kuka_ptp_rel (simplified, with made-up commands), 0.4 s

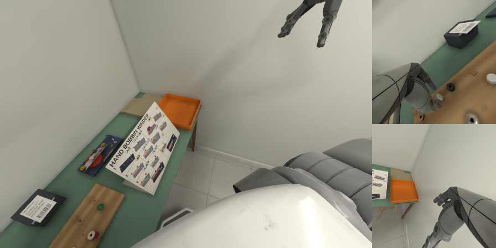R joints -28 92 75 112 101 -98 20, 382 -583 616, 0 0 -100, 100 0 0, 104, tips 9 -10 133, 25 112 135, 7 113 135, -11 113 131. L joints -55 41 9 125 7 -45 59, 194 582 58, 0 0 -100, -77 -63 0, 15, tips 15 -29 134, 16 -73 136, 7 -47 80, -11 -43 71. Torso joints 840. Base. Camera 120 -36 736, 59 -29 -75, -45 -90 0

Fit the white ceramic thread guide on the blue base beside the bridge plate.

L: PTP_REL {A1 2.33, A2 -2.24, A3 -1.82, A4 -3.75, A5 -1.85, A6 1.86, A7 -1.08}
L: GRIP(13.1)
L: SET_thumb({thumb_x 0.0, thumb_y 0.7, thumb_z 0.0})
L: SET_index({index_x 0.0, index_y 0.2, index_z 0.0})
L: SET_middle({middle_x -0.4, middle_y 0.3, middle_z 1.3})
L: SET_ring({ring_x 0.0, ring_y 0.1, ring_z 1.3})
